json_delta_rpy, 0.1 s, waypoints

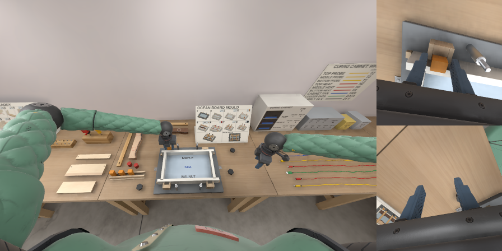R 502 -414 141, 0 0 -100, -93 36 0, 51. L 646 132 76, 1 0 -100, 2 -100 0, 40. Base. Head 0 46. Camera 144 -3 831, 69 0 -72, 0 -100 0

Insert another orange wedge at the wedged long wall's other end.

{"right": {"position": {"x": 0.2, "y": 0.0, "z": -0.2}}, "left": {"position": {"x": -4.0, "y": 6.3, "z": 29.9}, "rotation": {"roll": -0.1, "pitch": -0.2, "yaw": -0.2}}, "head": {"pan": 0.1, "tilt": -0.1}}
